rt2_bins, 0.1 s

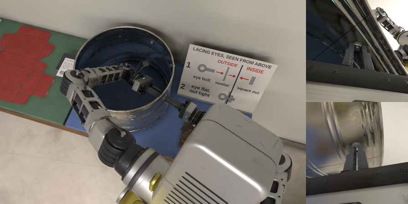R 364 258 206, -8 100 1, 0 0 100, 6. L 360 291 205, 8 -100 -1, -76 -6 64, 16. Base. Camera -7 46 1117, 32 25 -91, 64 -77 1

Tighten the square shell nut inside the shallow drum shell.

0 128 128 128 128 128 128 255 128 128 128 131 88 128 255 128 128 128
